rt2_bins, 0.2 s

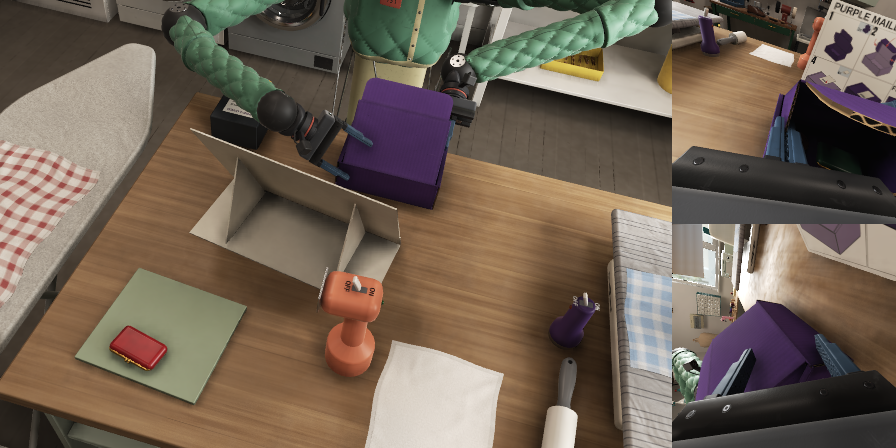R 884 -72 90, 3 89 -46, 45 -42 -79, 84. L 801 125 106, 94 -9 -34, -9 -100 4, 2. Base. Camera 1940 -68 1060, -66 -2 -75, -13 99 9

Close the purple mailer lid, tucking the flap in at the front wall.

0 127 128 128 128 128 128 61 128 128 128 128 128 128 255 128 128 128
